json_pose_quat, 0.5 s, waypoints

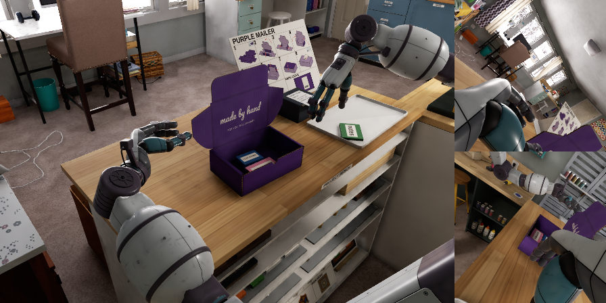R 623 -274 122, 1 2 -100, 5 100 2, 109, tips 21 -7 153, 30 123 155, 6 123 155. L 760 218 179, -5 -100 -5, -100 5 8, 40, tips 21 -28 153, 30 -88 154, 6 -88 154. Base. Camera 105 647 652, 61 -56 -57, -68 -74 0
{"right": {"position": [0.623, -0.274, 0.122], "rotation": [0.004, 0.025, 1.000, 0.008], "gripper": 0.109, "thumb": [0.021, -0.007, 0.153], "index": [0.030, 0.123, 0.155], "middle": [0.006, 0.123, 0.155]}, "left": {"position": [0.760, 0.218, 0.179], "rotation": [0.517, 0.519, -0.506, 0.455], "gripper": 0.040, "thumb": [0.021, -0.028, 0.153], "index": [0.030, -0.088, 0.154], "middle": [0.006, -0.088, 0.154]}, "base": [0.000, 0.000, 0.000]}

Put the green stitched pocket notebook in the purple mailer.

{"right": {"position": [0.607, -0.377, 0.096], "rotation": [-0.001, -0.003, 1.000, 0.004], "gripper": 0.108, "index": [0.030, 0.122, 0.155]}, "left": {"index": [0.030, -0.089, 0.154]}}
